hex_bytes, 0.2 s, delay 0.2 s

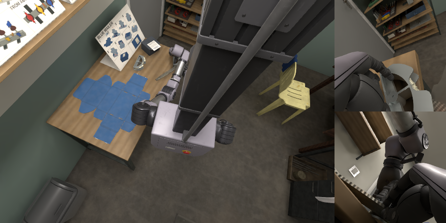R 212 1102 923, -65 6 76, -9 -100 0, 0, tips 15 39 124, 21 53 125, 5 53 125, -11 53 121, -29 50 109. L 174 1085 999, 0 100 1, 3 1 -100, 51, tips 11 -1 126, 24 -90 127, 5 -44 73, -11 -40 65, -27 -38 58. Base. Camera 1940, 9 90 42, 99 -10 0

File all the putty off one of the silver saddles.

7B67F5808800800800FFF8008008008008008008008008008008008008008008008008008008008008005E9800800800800800800800800800800800800800800800800800800
